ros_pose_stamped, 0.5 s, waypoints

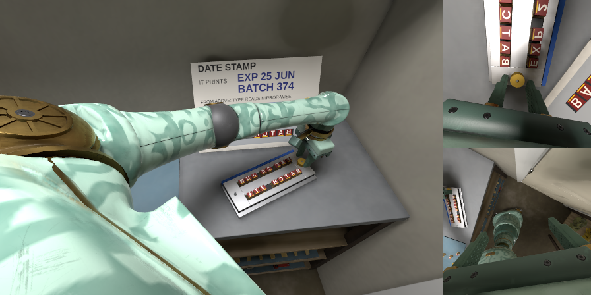R 429 -242 484, 2 0 -100, 0 -100 0, 110. L 570 169 60, 0 1 -100, 44 90 1, 33. Base. Head 46 51. Camera 97 55 619, 44 46 -77, 72 -70 0
right_pose: {position: {x: 0.4287, y: -0.2419, z: 0.4835}, orientation: {x: -1.000, y: 0.000, z: -0.009, w: 0.000}}
right_gripper: {position: 0.1100}
left_pose: {position: {x: 0.5704, y: 0.1688, z: 0.0604}, orientation: {x: 0.227, y: 0.974, z: 0.003, w: 0.000}}
left_gripper: {position: 0.0331}
base: {forward: 0.0000, left: 0.0000, turn_left: 0.000}
head: {pan: 0.802, tilt: 0.885}

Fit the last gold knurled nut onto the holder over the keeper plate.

right_pose: {position: {x: 0.4283, y: -0.2417, z: 0.4837}, orientation: {x: -1.000, y: 0.000, z: -0.009, w: 0.000}}
left_pose: {position: {x: 0.4761, y: 0.2300, z: 0.0894}, orientation: {x: -0.057, y: 0.998, z: 0.003, w: -0.003}}
left_gripper: {position: 0.0380}
base: {forward: 0.0000, left: 0.0001, turn_left: 0.000}
